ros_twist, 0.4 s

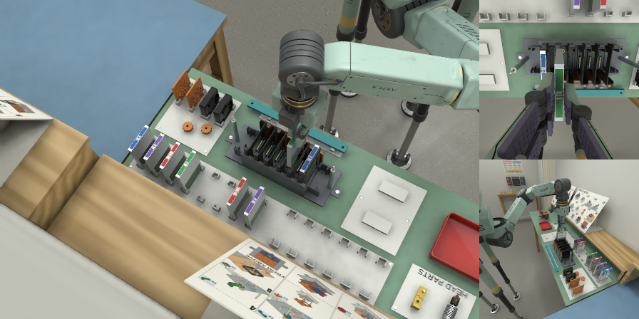R 604 -107 218, 1 0 -100, -15 -99 0, 9. Base. Camera 1029 35 1146, -33 -22 -92, -39 92 -9

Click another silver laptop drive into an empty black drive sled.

twist: {linear: {x: -0.005, y: 0.005, z: -0.016}, angular: {x: 0.00, y: 0.00, z: 0.00}}
gripper: {position: 0.000}
cmd_vel: {linear: {x: 0.000, y: 0.000}, angular: {z: 0.000}}
